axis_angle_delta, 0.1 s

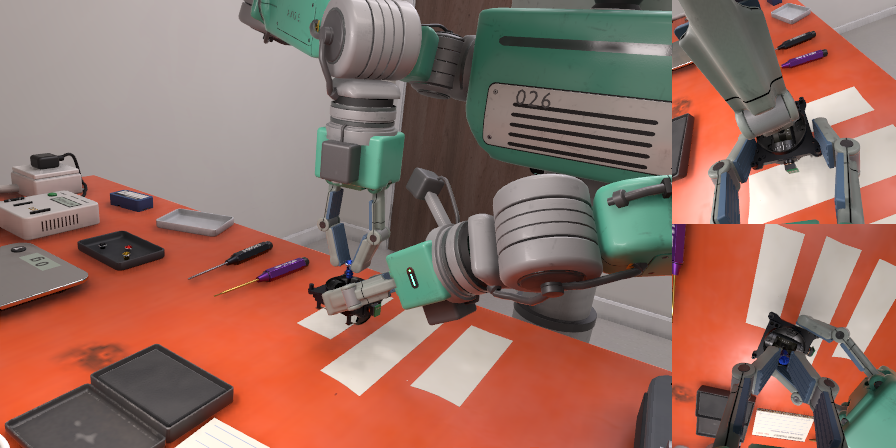R 542 -82 100, 0 0 -100, -14 99 0, 11. L 541 -69 62, -7 -83 -56, -99 10 -2, 58. Base. Camera 961 223 310, -75 -58 -32, -63 77 7

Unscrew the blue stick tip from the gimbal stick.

right position: -0.1 0.0 0.0; rotation: -0.01 -0.01 1.00 23.7; gripper: 2.6
left position: 0.0 0.0 0.0; rotation: -0.97 -0.12 -0.20 0.1; gripper: 4.9
